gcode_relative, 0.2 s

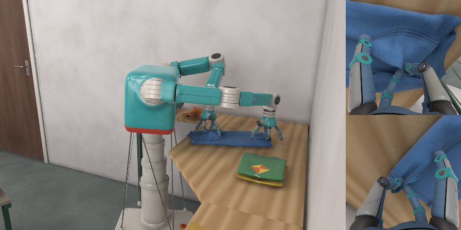R 596 -80 39, 0 6 -100, 0 100 6, 0, tips 0 -8 121, 76 0 122, 0 5 119, -75 0 122. L 302 -1 43, 0 -1 -100, -67 -74 0, 0, tips 0 8 121, 79 0 121, 0 -5 119, -82 0 119. Base. Camera 197 -1480 564, -6 96 -28, 100 6 0

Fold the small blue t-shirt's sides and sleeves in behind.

T1 G91 G1 X0.3 Y10.4 Z-8.4 A0.3 B0.1 C0.0 S0.0
T2 G91 G1 X-3.8 Y5.3 Z-9.2 A-0.1 B0.0 C4.7 S0.0
